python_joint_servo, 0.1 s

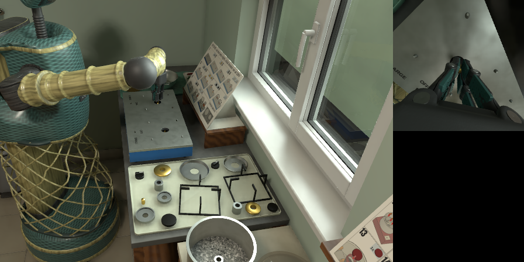R joints 108 2 79 112 -76 -74 -140, 474 252 121, -1 1 -100, 91 -41 -1, 7. Torso joints 554. Base. Camera 982 -1243 1006, -16 81 -57, 97 23 5
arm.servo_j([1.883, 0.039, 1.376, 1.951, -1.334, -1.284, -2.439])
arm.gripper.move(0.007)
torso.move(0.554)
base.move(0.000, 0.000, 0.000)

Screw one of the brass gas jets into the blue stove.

arm.servo_j([1.879, 0.030, 1.378, 1.947, -1.339, -1.284, -2.432])
